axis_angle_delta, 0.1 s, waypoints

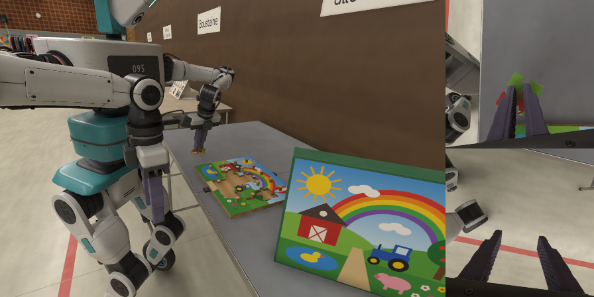R 354 -223 128, 0 0 -100, 79 -62 0, 58. L 214 248 74, -28 19 -94, 56 83 0, 12. Base. Camera 639 -542 458, -33 85 -40, 92 38 4

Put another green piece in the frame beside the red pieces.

right position: 0.0 0.1 0.0; rotation: 0.65 0.27 0.71 0.5
left position: 6.5 1.4 0.3; rotation: 0.01 0.00 -1.00 46.2; gripper: 0.0
base: 0.0 0.0 0.0
